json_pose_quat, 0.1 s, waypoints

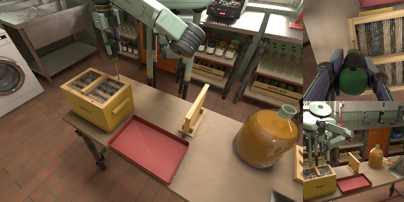R 457 -251 371, 1 2 -100, 82 -57 0, 31. Base. Camera 1078 -5 686, -70 -9 -71, -12 99 -1
{"arm": {"position": [0.457, -0.251, 0.371], "rotation": [0.007, -0.885, -0.466, -0.011], "gripper": 0.031}, "base": [0.000, 0.000, 0.000]}

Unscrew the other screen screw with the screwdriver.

{"arm": {"rotation": [0.006, -0.972, -0.233, -0.008], "gripper": 0.015}, "base": [0.000, 0.000, 0.001]}
